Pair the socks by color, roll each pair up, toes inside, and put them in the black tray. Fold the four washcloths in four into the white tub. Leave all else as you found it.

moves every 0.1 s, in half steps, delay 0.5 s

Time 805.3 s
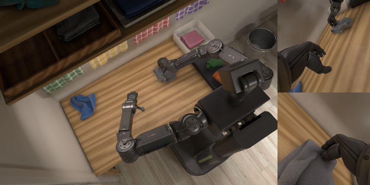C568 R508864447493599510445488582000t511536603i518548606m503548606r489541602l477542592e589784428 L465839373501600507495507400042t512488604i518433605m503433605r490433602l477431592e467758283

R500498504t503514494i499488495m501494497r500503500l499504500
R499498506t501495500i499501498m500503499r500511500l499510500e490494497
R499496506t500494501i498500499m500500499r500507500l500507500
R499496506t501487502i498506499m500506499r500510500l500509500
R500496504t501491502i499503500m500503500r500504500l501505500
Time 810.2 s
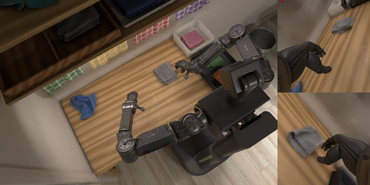C568 R539850429495600506432492573029t513519604i518561605m503561605r489562603l477563592e618772443 L465839373501600507495507400042t512488604i518433605m503433605r490433602l477431592e467759283

R494524487
R499526494
R500526498
R502528498
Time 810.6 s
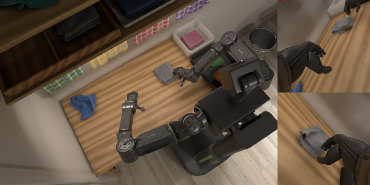C568 R535858421495600507439491579029t513519604i518560606m503561605r489562603l477563592e609781438 L465839373501600507495507400042t512488604i518433605m503433605r490433602l477431592e467759283

R502526500
R504526500
hold
R502508500
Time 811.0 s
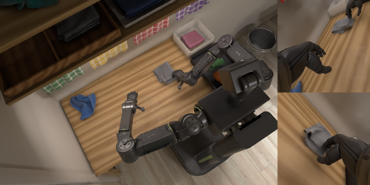C568 R534862419495600507441492581029t513519604i518560606m503561605r489562603l477563592e606785436 L465839373501600507495507400042t512488604i518433605m503433605r490433602l477431592e467759283

R500502504
R495500507
R495498511e492494499
R492498513e490492501
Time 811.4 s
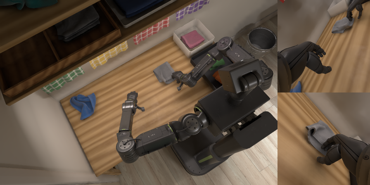C568 R534867419495600507441492581029t513519604i518560606m503561605r489562603l477563592e605788434 L465839373501600507495507400042t512488604i518433605m503433605r490433602l477431592e467759283

R492498513
R495500511
R497502508
R500506504
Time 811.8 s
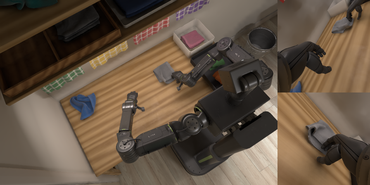C568 R533868420495600507441492580029t513519604i518560606m503561605r489562603l477563592e605789434 L465839373501600507495507400042t512488604i518433605m503433605r490433602l477431592e467759283

hold
Rt500502500i500498500m500498500r500497500l500498500
R502502500t500505499i500497499r500493500l500493500
R500502504t501512497i500493498m500497499
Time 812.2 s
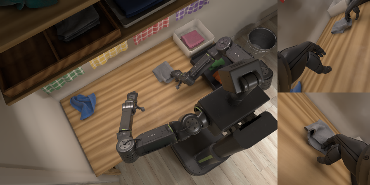C568 R532868422495600507441492580029t513519604i518560606m503561605r489562603l477563592e604788434 L465839373501600507495507400042t512488604i518433605m503433605r490433602l477431592e467759283

R500502504t502521494i499488497m500495498r500495500
R500502504t502520493i499489497m500495498
R500500504t499492503i500503502m500501502
R497500506t498490505i501502502m500499502r500497500l500497500
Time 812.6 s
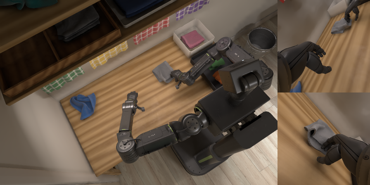C568 R531868423495600507441491581027t513519604i518559606m503560605r489560603l477561592e604788434 L465839373501600507495507400042t512488604i518433605m503433605r490433602l477431592e467759283

R497500506t498492505m500498502r500494500l500494500
R497502508t499501502i500497501m500496501r500494500
Rt500504501i500498501m500496501r500494499l500494500
Rt500506499i500497500m500496500r500494499l500494500
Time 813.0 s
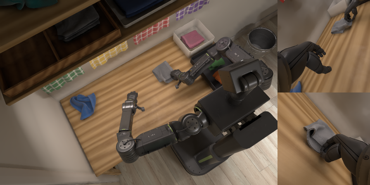C568 R531869424495600507441491581000t515539599i517549603m503555603r489554603l477556592e604788434 L465839373501600507495507400042t512488604i518433605m503433605r490433602l477431592e467759283

R502502500500502500500t500508499i500496500m500495500r500494500l501494500
Ri500496500m500495500r500495500l501494500
R504502499t500505500i500496500m500495500r500495500l501494500
Rt500506500i500495500m500495500
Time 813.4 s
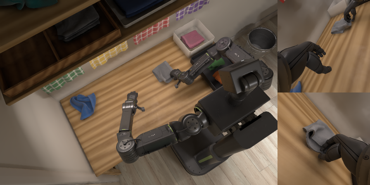C568 R530868425495600507441491580009t512529605i518549605m503551605r489548603l476550592e604788434 L465839372501600507495507400042t512488604i518433605m503433605r490433602l477431592e467759283

Ri500495499m500495500
Ri500494499m500494500
Rt501507498i500496499m500497499
Rt503521492i498490496m501495497
